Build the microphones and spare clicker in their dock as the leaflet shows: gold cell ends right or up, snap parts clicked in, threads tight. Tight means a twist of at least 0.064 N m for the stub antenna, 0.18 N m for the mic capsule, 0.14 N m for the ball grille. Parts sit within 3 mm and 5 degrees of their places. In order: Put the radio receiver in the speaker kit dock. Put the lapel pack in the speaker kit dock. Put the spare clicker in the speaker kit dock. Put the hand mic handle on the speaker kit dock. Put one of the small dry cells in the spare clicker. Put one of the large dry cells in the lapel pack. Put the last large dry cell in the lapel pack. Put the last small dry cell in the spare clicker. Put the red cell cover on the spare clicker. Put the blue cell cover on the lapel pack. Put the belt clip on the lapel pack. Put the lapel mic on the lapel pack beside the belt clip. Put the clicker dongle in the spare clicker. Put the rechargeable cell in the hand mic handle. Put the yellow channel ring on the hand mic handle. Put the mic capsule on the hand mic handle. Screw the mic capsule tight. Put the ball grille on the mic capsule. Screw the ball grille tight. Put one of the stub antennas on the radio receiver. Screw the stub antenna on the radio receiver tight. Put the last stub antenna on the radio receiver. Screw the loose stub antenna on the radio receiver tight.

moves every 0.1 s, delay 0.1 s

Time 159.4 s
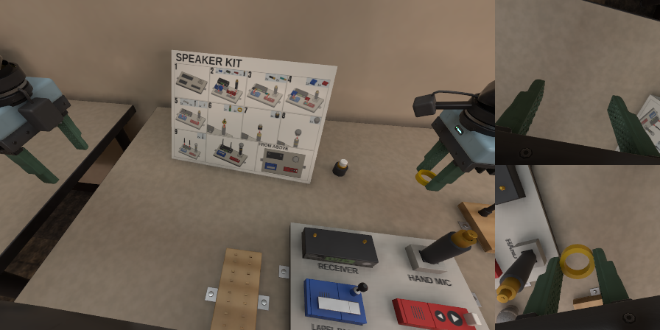C548 R591579307500600500513500599034e641537247 L425570313500600500512500599069e368534264

R509495453499499500500
R507501464
R504504476
R502506488
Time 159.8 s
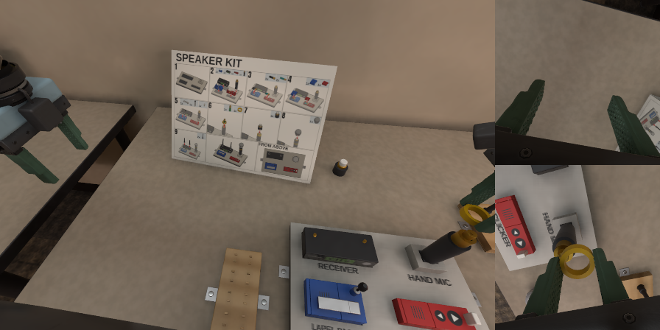C548 R595577289500600500512500599034e647538233 L425570313500600501512499599069e368534264

R501507496
R500506499
R500504500
R500502500
